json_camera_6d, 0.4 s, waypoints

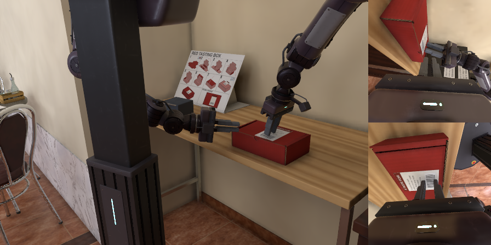R 291 26 1055, -11 82 57, -77 29 -56, 20. L 172 14 1049, 100 8 2, 8 -94 -33, 9. Base. Camera 481, -6 -94 -33
{"right": {"position": [0.291, 0.026, 1.055], "rotation": [0.623, 0.501, -0.601, -0.775, 0.287, -0.564], "gripper": 0.020}, "left": {"position": [0.172, 0.014, 1.049], "rotation": [0.005, -0.333, 0.943, 0.083, -0.939, -0.332], "gripper": 0.009}, "base": [0.000, 0.000, 0.000]}

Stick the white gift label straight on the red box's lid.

{"right": {"position": [0.292, 0.038, 1.060], "rotation": [0.623, 0.502, -0.600, -0.774, 0.285, -0.565], "gripper": 0.020}, "left": {"position": [0.173, 0.014, 1.050], "rotation": [0.004, -0.333, 0.943, 0.081, -0.940, -0.332], "gripper": 0.009}, "base": [0.000, 0.000, 0.000]}
